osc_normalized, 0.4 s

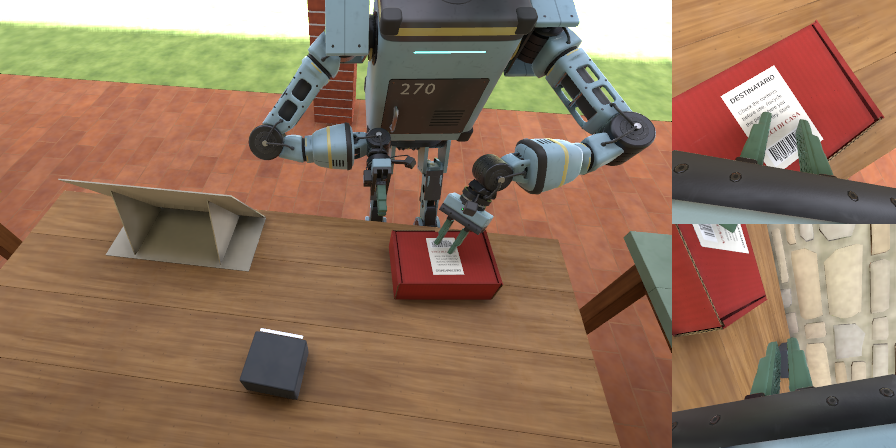R 386 -156 153, 98 0 -21, 21 -1 98, 10. L 467 3 109, 37 -39 -84, -71 -70 1, 30. Base. Camera 990 -275 867, -62 0 -79, 1 100 0

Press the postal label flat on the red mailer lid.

[0.000, 0.000, 0.000, 0.000, 0.000, 0.000, 0.82, -0.083, 0.004, -0.097, 0.000, 0.000, 0.000, 0.46, 0.000, 0.000, 0.000]
